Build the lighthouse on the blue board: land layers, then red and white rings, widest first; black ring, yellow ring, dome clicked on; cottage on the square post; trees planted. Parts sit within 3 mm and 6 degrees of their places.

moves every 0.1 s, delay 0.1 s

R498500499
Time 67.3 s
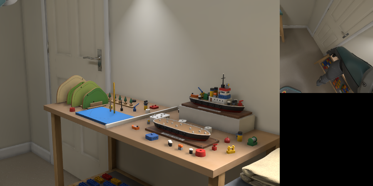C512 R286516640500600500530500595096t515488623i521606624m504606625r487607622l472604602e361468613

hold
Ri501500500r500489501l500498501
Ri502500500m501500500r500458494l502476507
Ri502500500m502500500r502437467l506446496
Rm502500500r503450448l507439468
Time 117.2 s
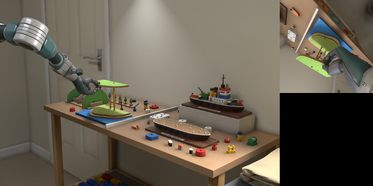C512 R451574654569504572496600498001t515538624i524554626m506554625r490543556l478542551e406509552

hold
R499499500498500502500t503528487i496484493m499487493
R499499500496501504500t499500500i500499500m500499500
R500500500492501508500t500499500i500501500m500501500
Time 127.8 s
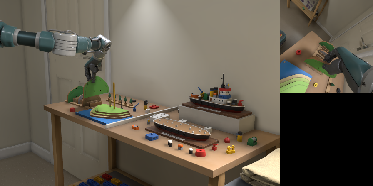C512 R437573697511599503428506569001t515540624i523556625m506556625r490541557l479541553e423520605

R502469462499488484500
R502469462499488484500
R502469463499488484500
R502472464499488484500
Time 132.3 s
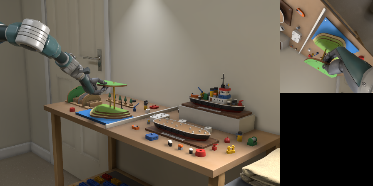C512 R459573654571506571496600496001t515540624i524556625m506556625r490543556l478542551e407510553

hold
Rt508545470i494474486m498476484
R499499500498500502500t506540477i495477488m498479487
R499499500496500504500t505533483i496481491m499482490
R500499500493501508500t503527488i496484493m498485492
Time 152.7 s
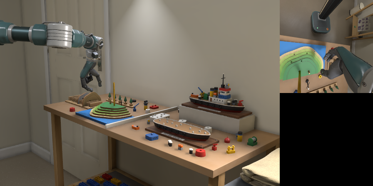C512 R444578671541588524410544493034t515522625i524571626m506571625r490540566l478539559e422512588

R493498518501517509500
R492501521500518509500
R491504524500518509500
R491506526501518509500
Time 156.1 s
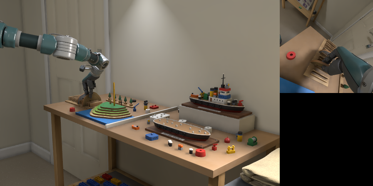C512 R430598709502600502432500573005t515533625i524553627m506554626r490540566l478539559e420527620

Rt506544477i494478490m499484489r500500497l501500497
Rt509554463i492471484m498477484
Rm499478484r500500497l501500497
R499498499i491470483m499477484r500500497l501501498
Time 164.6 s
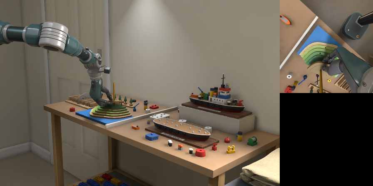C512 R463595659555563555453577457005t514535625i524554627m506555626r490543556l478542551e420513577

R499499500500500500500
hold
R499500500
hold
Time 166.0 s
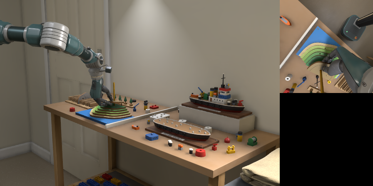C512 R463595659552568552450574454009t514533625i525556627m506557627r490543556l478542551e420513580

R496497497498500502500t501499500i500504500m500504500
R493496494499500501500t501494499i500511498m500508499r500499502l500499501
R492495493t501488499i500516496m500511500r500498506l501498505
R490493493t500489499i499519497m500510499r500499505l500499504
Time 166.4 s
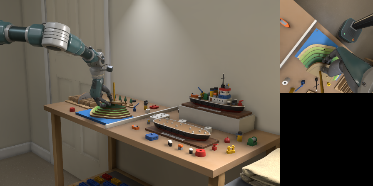C512 R462595658549572549447570451016t515530625i524559628m507562626r490543556l478541551e420513580

R486489497500502501500t500496500i500508499r500499503l500499503
R476482506499505503500i500501501r500498504l500500502
R467477518498509505500
R463475525498513507500i500498500l501500502
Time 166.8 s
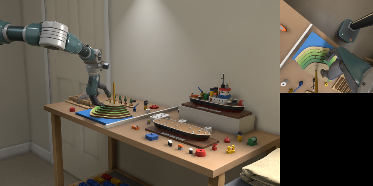C512 R457591656550573547445569453036t515521624i524573625m507572625r490540562l478540556e419511577

R466478526498515508500i500499500r500500502
R476484522497516509500l500500502e507494524
R484490518497517509500r500501501l500500502e506495524
R490493515497518509500r500501501e504498522
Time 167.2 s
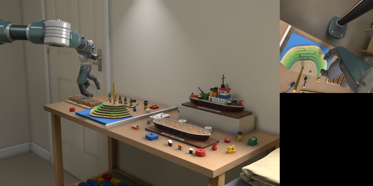C512 R443582666549580534429560463035t515522624i524572625m507572625r490539565l478540558e422509585

R491495514498517509500e504500520
R492495514498517509500
R491494514497517509500
R491494515497517509500
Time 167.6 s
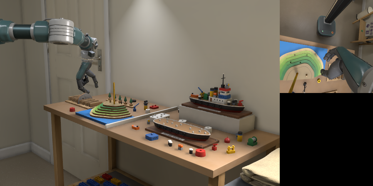C512 R440580671545587519415548480035t515522624i524571625m507572625r490540566l478540559e423509594

R492495515498517509500
R492496515498517509500
R492497517498517509500
R491499520497517509500
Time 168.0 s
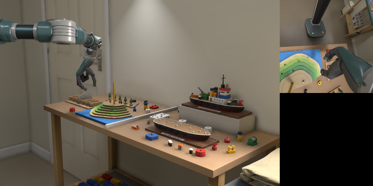C512 R436579677535593505406535501035t515522624i524571625m507572625r490540566l478540559e423509601

R491501524497517509500e499502525
R491503528498517509500
R491505531498517508500
R490508533497517509500
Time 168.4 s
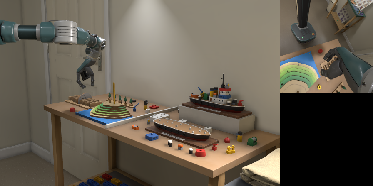C512 R432579686522597494405523523035t515522624i524571625m507572625r490540566l478540559e423511612

R489510536498517509500
R489511538498517509500
R489511538498517508500
R490511538498517508500
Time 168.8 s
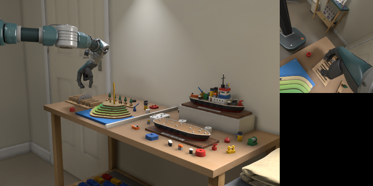C512 R428583701506599486411512545035t515522624i524571625m507572625r490540566l478540559e420516626

R490510537498517508500e483513540
R490510535498516508500
R490509532498514507500
R492508523499511505500
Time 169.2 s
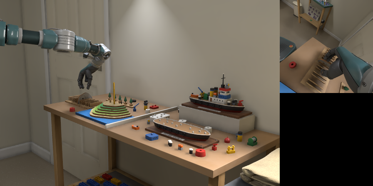C512 R423588716489598482424503565035t515522624i524571625m507572625r490540566l478540559e413522642

R495503514500507503500
R497501505
R498499501500501500500
R498499499
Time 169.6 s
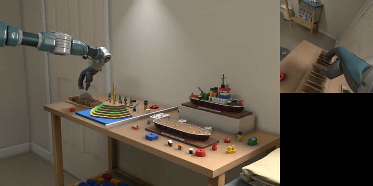C512 R421590724481597482431500573035t515522624i524571625m507572625r490540566l478540559e408525649

hold
hold
hold
R498504499500500500500t500505500i500495500m500495500
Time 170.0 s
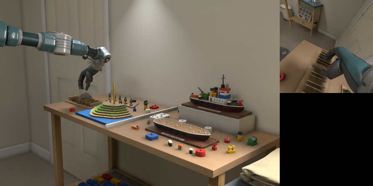C512 R421590724481597482432500573035t515522624i524571625m507572625r490540566l478540559e408525649

R498510499
R497517500t500505500i500495500m500495500
R497520500t500505500i500495500m500495500
R496518499t500504500i500495500m500495500
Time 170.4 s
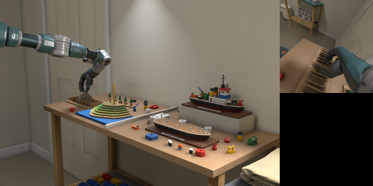C512 R421596724481597482432500573024t515527624i524566625m507566625r490540566l478540559e405528652

R497512498t500504500i500495500m500495500
Rt500504500i500495500m500495500
R497500498t500505500i500495500m500495500
R496498498500500500500t500505500i500495500m500495500
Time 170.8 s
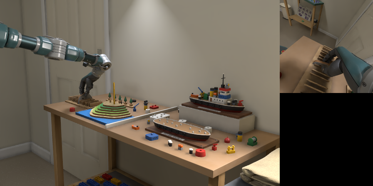C512 R421600724481597482432500573013t515532625i524560625m507560625r490540566l478540559e400532657

Rt500505500i500495500m500495500
Rt500505500i500495500m500495500
Rt500502499i500499499m500499499
Rt502522491i497490495m499490494r500500498l501500499
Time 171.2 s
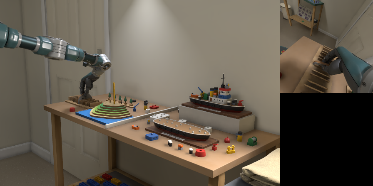C512 R421600724481597482432500573005t515535625i524555626m507556626r490540566l478540559e400532657

Rt505540477i495481490m498482488r500500497l501500497
R497499498t508549465i494474486m497475484
Rt508548466r500500497l501500498
Rr500500497l500500498
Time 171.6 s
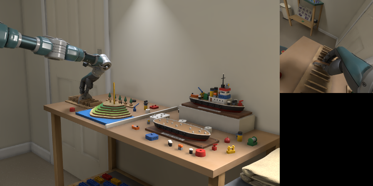C512 R421600724481597482432500573001t515539624i524555625m507555625r490540563l479540557e399532657

Rt508546467i494473485l500500498
Rm497475483r500500497l500500498
R498494497
R498484497t508546468r500501497l500501498
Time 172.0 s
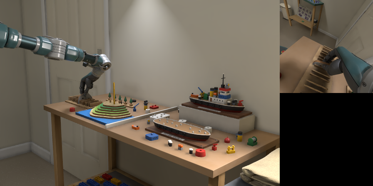C512 R421600724481597482432500573001t515539623i523555625m507555625r490540560l479540554e399532658

R499470495500499498500
R502456489500497496500
R506450480500494492500r500501498l500501498
R509451471499491488500e525462461
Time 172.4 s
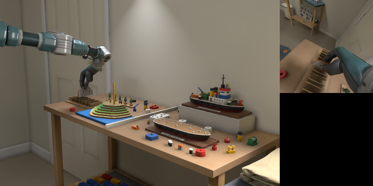C512 R422587721485597482429503571001t515539623i523555625m507555625r490541558l478541552e409525647

R511455465499489485500
R512457463499489484500r499502499
R513458463499489484500
R513458463499488484500
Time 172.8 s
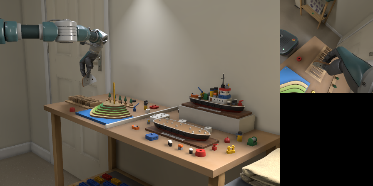C512 R429569707510598481422519560001t516539623i523555625m507555625r490543556l478542551e419510630

R513458464498488484500e505473468
R513460464498488484500e503475469
R513465466499488484500e501478468
R512472469499488484500e500485470
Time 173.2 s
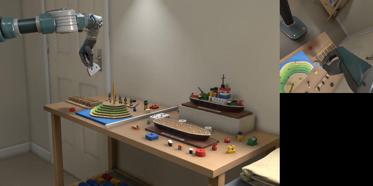C512 R436552692536592484420539546001t516539623i523555625m507555625r490543556l478542551e422498615

R511480473499489484500
R510487476498489483500
R510494480498488483500
R509501483499488484500
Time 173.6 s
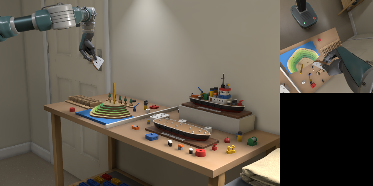C512 R443544681559580492425558532001t516539623i523555625m507555625r490543556l478542551e422494602

R509508486499488484500
R508512487499488484500
R508513489499489483500
R508514489499489483500
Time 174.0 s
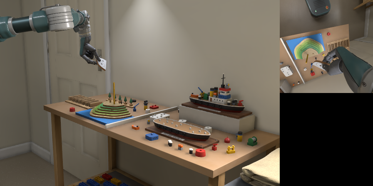C512 R448547676576564503436575520001t516539623i523555625m507555625r490543556l478542551e422495594

R508514488499488484500
R509514488499488484500
R509514488499488484500
R509514488499488483500
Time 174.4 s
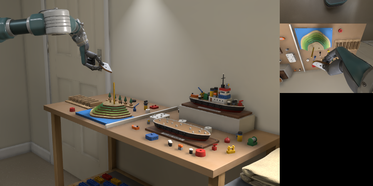C512 R453553672588545516454588510001t516539623i523555625m507555625r490543556l478542551e421499587

R509515488499488483500
R509514488499488483500
R510515488499488484500
R511514488499488484500
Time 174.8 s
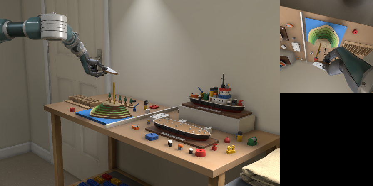C512 R458558668592523531475597504001t516539623i523555625m507555625r490543556l478542551e420504578

R510514489499489484500
R508514490499490486500
R504514493500493490500
R501515496t507545469
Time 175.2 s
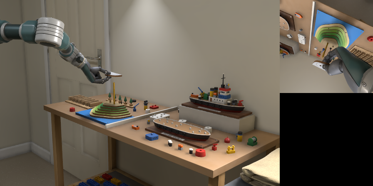C512 R463563664589504544495600500001t516539623i523555625m507555625r490543556l478542551e417508571

R499512499500499499500
R499506500
hold
hold
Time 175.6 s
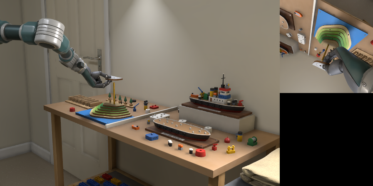C512 R463568664589502546497600501001t515539623i523555625m507555625r490543556l478542551e417510571

hold
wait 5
R497502498499500500500e502498501
R497505497498500500500
R497504497498500500500
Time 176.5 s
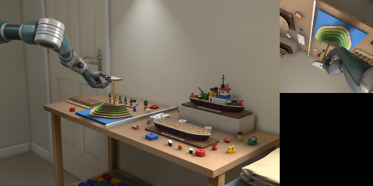C512 R463568663589503546497600500001t515539623i523555625m507555625r490543556l478542551e417509571

hold
hold
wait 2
R499502500
R498504499
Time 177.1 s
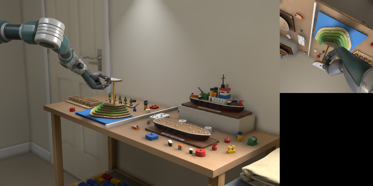C512 R462569663589503546497600498001t515539623i523555625m507555625r490543556l478542551e417509571

R498507499
R498508500500499501500
R499508500499500502500
R499506500499500503500
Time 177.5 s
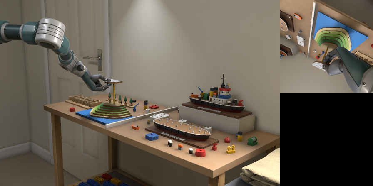C512 R462572663589504546497600498001t515539623i523555625m507555625r490543556l478542551e418510572

R498503500
hold
hold
hold
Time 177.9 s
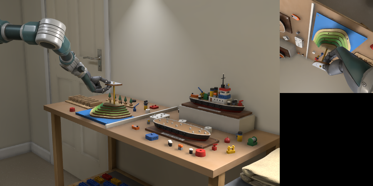C512 R462574663588507546494600497001t515539623i523555625m507555625r490543556l478542551e418510572

R499499499499500503500t505540475i495476487m498478486
R499499499497500506500t504534482i496480490m498481489
R499499499495501510500t502527488i497483493m499484492r500501499l500501499
R499501500494501514500t501519492i497487495m499488494
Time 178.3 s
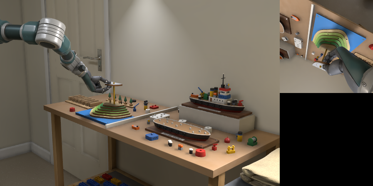C512 R462574663588511546490599495001t515539623i524555625m506555625r490543556l478542551e418509572

R499506500493500516500t501516494i497490496m501491495
R500509500492500516500t502516495i497492497m504493497l501500501
R500514500492500515500t502514496r500499501
R500518501493500514500t502512496i499493497
